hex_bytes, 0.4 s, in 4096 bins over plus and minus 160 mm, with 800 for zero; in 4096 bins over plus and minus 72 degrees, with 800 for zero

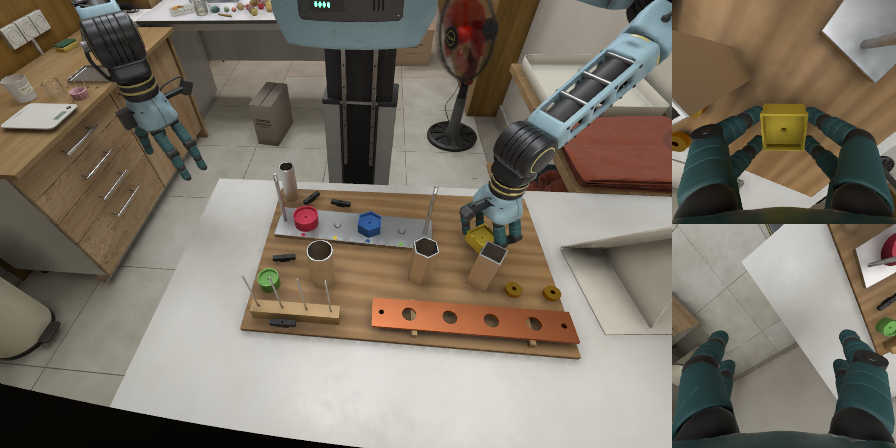R -344 414 543, 0 100 0, 78 0 -63, 112, tips 19 -66 131, 19 66 131, -19 66 131, -19 -66 131. L 281 557 430, 0 100 0, -45 0 89, 40, tips 18 28 130, 19 -28 131, -19 -28 131, -19 28 131. Base. Camera 608, -3 76 65, 100 4 0

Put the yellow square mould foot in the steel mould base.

80080080080080080000080080080080080080080080080080080080080580662D800800800C5D800800800800800800800800800800800800800800800
